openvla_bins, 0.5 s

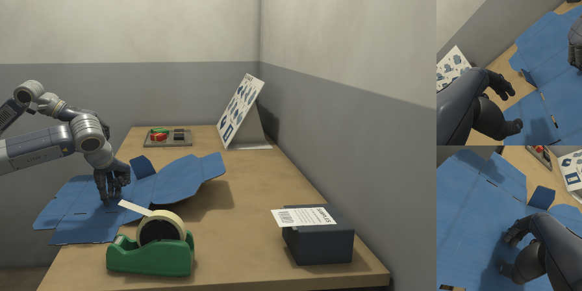R -290 140 1010, 1 96 28, 12 -28 95, 30, tips 16 27 123, 24 72 125, 6 73 125, -10 41 65, -22 39 59. L -379 -5 1160, 34 89 30, -94 35 0, 40, tips 15 -19 125, 24 -74 126, 6 -74 125, -10 -40 66, -21 -39 60. Base. Camera 422, -1 -96 -27

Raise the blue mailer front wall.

128 128 128 128 128 128 101 128 128 128 128 128 128 128 128 128 128 128 128 128 128 128 73 185 89 133 118 82 106 128 128 128 128 128 128 128 128 128 128 128 128 128 128 128 128 128 128
